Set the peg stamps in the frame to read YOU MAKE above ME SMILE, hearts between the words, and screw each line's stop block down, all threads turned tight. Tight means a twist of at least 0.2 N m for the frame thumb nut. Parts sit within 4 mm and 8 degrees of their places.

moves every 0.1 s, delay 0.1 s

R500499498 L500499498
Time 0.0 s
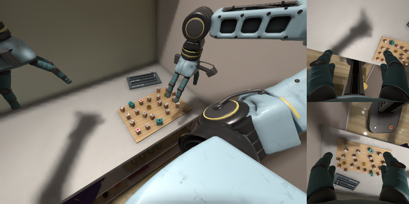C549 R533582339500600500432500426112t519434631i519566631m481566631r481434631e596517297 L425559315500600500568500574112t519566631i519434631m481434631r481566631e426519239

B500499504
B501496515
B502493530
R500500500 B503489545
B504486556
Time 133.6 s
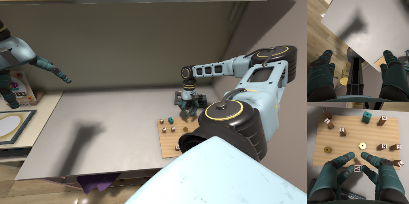C549 R555639354510588454403499477013t519485631i519514631m481515631r481484631e589550327 L424559315500600500568500574112t519566631i519434631m481434631r481566631e426518239

R513499524501475500500
R513499525501475499500r500505498
R513499525501475499500
R512500525501475499500m500496499
R512500525501475500500
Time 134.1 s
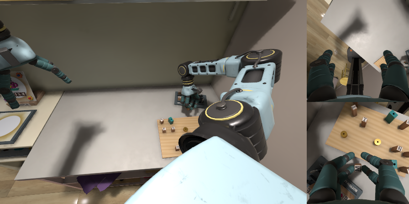C549 R561639365526588460416500445013t519485631i519514631m481516631r481485631e585554330 L425558315500600500568500574112t519566631i519434631m481434631r481566631e426518239

R512499525500475500500
R513499525500474500500m500495499
R513499525501474500500
R512499525501474500500
R512499525501475500500
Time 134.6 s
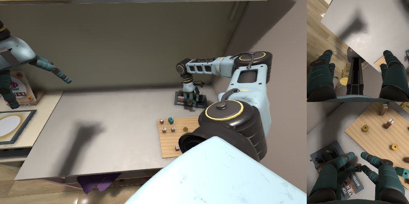C549 R566639375538588472441499419013t519485631i519514631m481516631r481485631e582556332 L425558315500600500568500574112t519566631i519434631m481434631r481566631e426518239

R512499525501475500500m500494499
R512499525501475499500
R511499524501475499500m500494498
R510499521501477499500r500505499
R507500515501482500500
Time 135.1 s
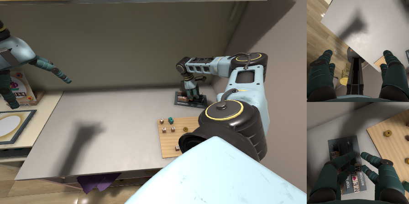C549 R571639386545588486472500404013t519485631i519514631m481515632r481484631e580558333 L425558315500600500568500574112t519566631i519434631m481434631r481566631e426518239

R504500508500488500500
R502500503r500506498
hold
hold
hold
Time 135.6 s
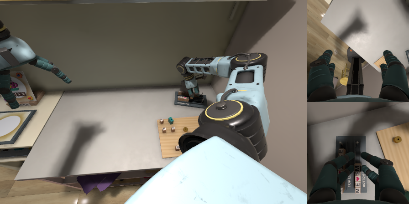C549 R572640389546588491482499402013t519485631i519514631m481515631r481484631e580558333 L424558315500600500568500574112t519566631i519434631m481434631r481566631e426518239

R499509499r500506498
R497518499m500495497
R497523499r500507498
R497523499501500500500
R498519499
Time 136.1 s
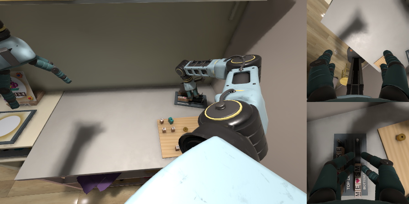C549 R571646389546588491482499402013t519485631i519514631m481515631r481485631e578561334 L425559315500600500568500574112t519566631i519434631m481434631r481566631e426518239

R499514498t500494500i500506500m500500499r500500498
R500509498i500507500m500502499r500499498
R500505498t500495500m500502499r500498498
Rm500503500r500497499
Rm500503501r500497500
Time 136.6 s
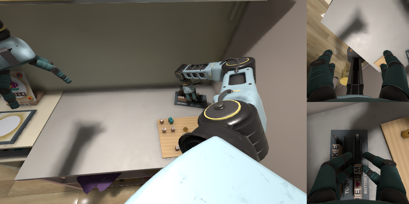C549 R571650389546588491482500402025t519479631i519521631m481518630r481483629e577562335 L425558315500600500568500574112t519566631i519434631m481434631r481566631e426518239

Rm500503501r500496501
Rr500497502
hold
hold
hold
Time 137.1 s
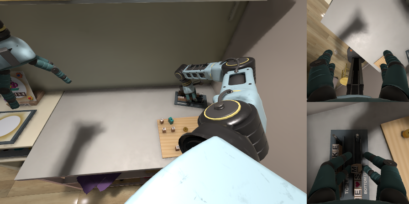C549 R571650389546588492482500402026t519479631i519521631m481520631r481479631e577562335 L425558315500600500568500574112t519566631i519434631m481434631r481566631e426518239

hold
R500498498
R500496496t500506500i500496501m500496501r500506500
R500494496i500496501
R500494496i500495500m500496500
